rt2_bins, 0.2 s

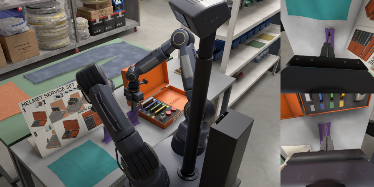R 451 -177 117, 0 0 -100, -100 3 0, 2. L 457 7 117, 0 0 -100, 100 -3 0, 2. Base. Camera -364 670 976, 56 -62 -54, -74 -67 0

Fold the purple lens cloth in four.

0 105 129 123 128 128 128 255 105 129 123 128 128 128 242 128 128 128
